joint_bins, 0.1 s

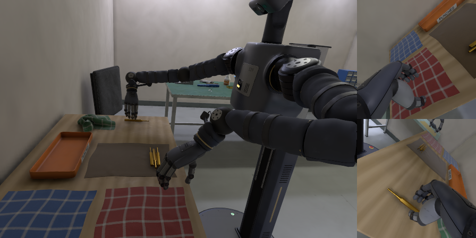R joints 54 49 -52 52 104 -89 -99, 548 -398 836, 0 0 -100, -5 100 0, 29, tips 15 25 124, 20 69 125, 4 68 125, -13 69 121, -27 71 109. L joints 61 77 -86 138 31 -65 74, 413 266 892, 0 0 -100, -100 0 0, 52, tips 15 -14 124, 21 -81 125, 4 -81 125, -12 -81 122, -27 -83 109. Torso joints 697. Base. Camera 529 771 1279, -19 -91 -36, -98 16 9

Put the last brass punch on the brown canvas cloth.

128 128 128 127 128 128 128 76 128 128 128 128 128 128 128 128 128 128 128 128 128 128 128 128 128 128 128 128 128 128 137 128 128 128 128 128 128 128 128 128 128 128 128 128 128 128 128 128 128 128
